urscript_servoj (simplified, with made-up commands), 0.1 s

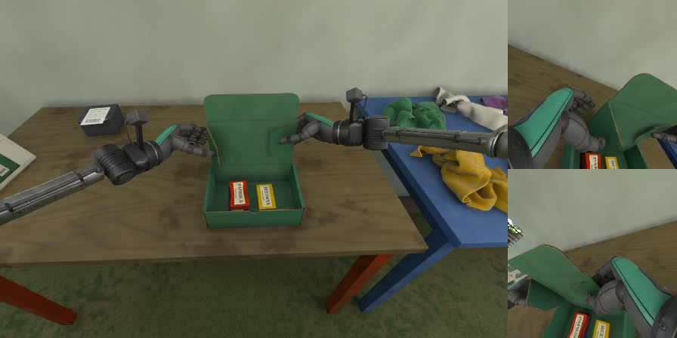R joints 93 42 -117 74 16 25 147, 618 -74 961, -11 91 -41, 99 10 -4, 3, tips 13 31 123, 19 48 123, 2 50 124, -12 54 120, -27 52 108. L joints 52 57 -65 100 39 -14 103, 595 122 958, 27 -87 -42, -96 -29 0, 62, tips 13 -7 125, 22 -84 125, 4 -84 125, -13 -85 122, -28 -87 109. Torso joints 278. Base. Head 0 40. Camera 122 1 1334, 71 0 -71, 0 -100 0
right: servoj([1.6294, 0.7267, -2.0340, 1.2934, 0.2799, 0.4280, 2.5663])
right: rq_move(248)
right: set_thumb([0.013, 0.031, 0.123])
right: set_index([0.019, 0.048, 0.123])
right: set_middle([0.002, 0.050, 0.124])
right: set_ring([-0.012, 0.054, 0.120])
right: set_little([-0.027, 0.052, 0.108])
left: servoj([0.9112, 0.9950, -1.1310, 1.7492, 0.6787, -0.2368, 1.8020])
left: rq_move(89)
left: set_thumb([0.013, -0.007, 0.125])
left: set_index([0.022, -0.084, 0.125])
left: set_middle([0.004, -0.084, 0.125])
left: set_ring([-0.013, -0.085, 0.122])
left: set_little([-0.028, -0.087, 0.109])
set_torso([0.278])
set_base([0.000, 0.000, 0.0000])
set_head([-0.0009, 0.6969])

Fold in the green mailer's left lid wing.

right: servoj([1.6171, 0.7211, -2.0348, 1.2853, 0.2790, 0.4273, 2.5602])
right: rq_move(255)
right: set_thumb([0.008, 0.057, 0.112])
right: set_index([0.019, 0.037, 0.118])
right: set_middle([0.005, 0.040, 0.118])
right: set_ring([-0.012, 0.055, 0.120])
right: set_little([-0.026, 0.052, 0.108])
left: servoj([1.1937, 0.9890, -1.4575, 1.6674, 0.9700, -0.0997, 1.6248])
left: rq_move(84)
left: set_thumb([0.014, -0.005, 0.125])
left: set_ring([-0.013, -0.084, 0.122])
left: set_little([-0.028, -0.086, 0.109])
set_base([0.000, 0.000, 0.0001])
set_head([0.0012, 0.6977])
